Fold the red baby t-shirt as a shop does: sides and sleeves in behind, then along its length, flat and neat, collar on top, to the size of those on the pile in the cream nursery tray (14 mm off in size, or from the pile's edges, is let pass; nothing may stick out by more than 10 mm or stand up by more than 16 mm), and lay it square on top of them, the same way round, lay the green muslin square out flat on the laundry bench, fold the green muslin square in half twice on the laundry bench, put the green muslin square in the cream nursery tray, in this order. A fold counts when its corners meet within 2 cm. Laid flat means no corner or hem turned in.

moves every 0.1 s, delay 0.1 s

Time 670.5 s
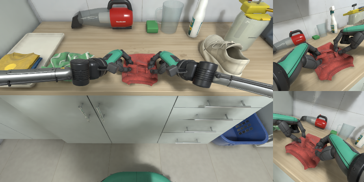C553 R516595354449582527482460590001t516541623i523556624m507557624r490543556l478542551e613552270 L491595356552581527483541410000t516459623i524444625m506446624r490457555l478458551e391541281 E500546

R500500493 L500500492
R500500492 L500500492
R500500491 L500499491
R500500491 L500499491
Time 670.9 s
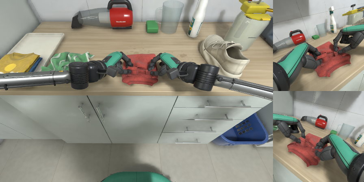C553 R516595351449582527482460590001t516541623i523556624m507558624r490543556l478542551e614552269 L491595353552581527483541410000t516459623i524444625m506446624r490457555l478458551e390541279 E500546

R500499491 L500500491
R500500491 L500500490
R500500490 L500500490
R500500491 L500500491
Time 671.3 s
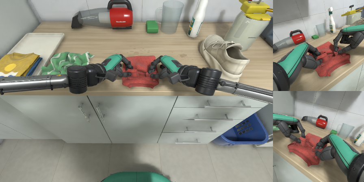C553 R516595347449582527482460590001t516541623i523556624m507558624r490543556l478542551e616553266 L491595349551581527483541410000t516459623i524444625m506446624r490457555l478458551e389542278 E500546

R500499491 L500500491
R500500492 L500500491e499498498
R499500492 L500500492
R500500493 L500499493
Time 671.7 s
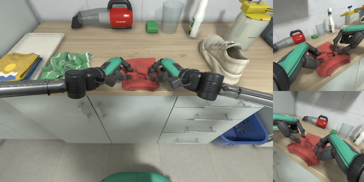C553 R516595343449582527482460590001t516541623i523556624m507558624r490543556l478542551e617553264 L491595345551581527483541410000t516459623i524444625m506446624r490457555l478458551e388542276 E500546

R500500494 L500500494
R500500495 L500500495
hold
hold
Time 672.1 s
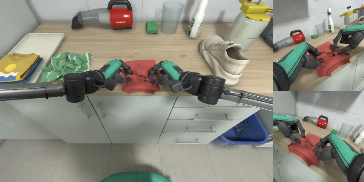C552 R516595341449582527482460590001t516541623i523556624m507558624r490543556l478542551e617553263 L491595343551581527483541410000t516459623i524444625m506446624r490457555l478458551e387542275 E500546

hold
R500501500 L500501500
R500502500 L500502500
R500503500 L500503500
R500502499 L500503499
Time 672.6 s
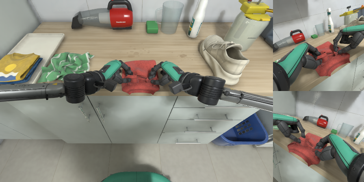C552 R516596341449582527482460590001t516541623i523556624m507558624r490543556l478542551e617553263 L491596343551581527483541410000t516459623i524444625m506446624r490457555l478458551e387543275 E500546

R500501498 L500501498
R500501496 L500500496
R500501495 L500500495
R500500494 L500500494
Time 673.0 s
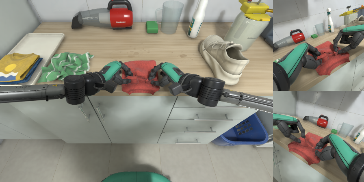C552 R516596340449582527482460590001t516541623i523556624m507558624r490543556l478542551e617554262 L491596342551581527483541410000t516459623i524444625m506445624r490457555l478458551e387543275 E500546

R500499493 L500500494
R500499493 L500500494
R500500493 L500500493
R500500493 L500500493
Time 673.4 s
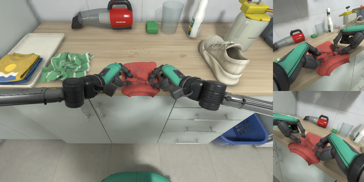C552 R516596337449582527482460590001t516541623i523556624m507558624r490543556l478542551e618553261 L491596339551581527483541410000t516459623i524444625m506445624r490457555l478458551e386544274 E500546

R500500493 L500501493
R500500494 L500501494
R500500495 L500500495
R499500496 L500500496
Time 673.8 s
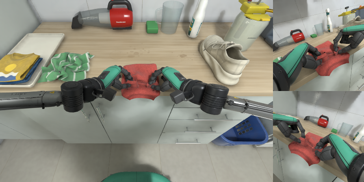C552 R516596334449582527482460590001t516541623i523556624m507558624r490543556l478542551e619553259 L491597336551581527483541410000t516459623i524444625m506445624r490457555l478458551e385544272 E500546

R500500497
hold
R500500500
hold
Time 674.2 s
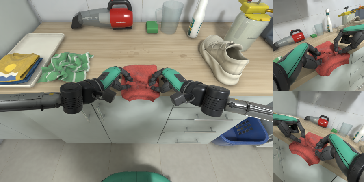C552 R516596333449582527482460590001t516541623i523556624m507558624r490543556l478542551e619553259 L491597335551581527483541410000t516459623i524444625m506445624r490457555l478458551e385544272 E500546

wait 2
R500496500 L500496500
R500492500 L500492500
R500490500e502493502 L500489501
R500489501e501493502 L500489501e500492502
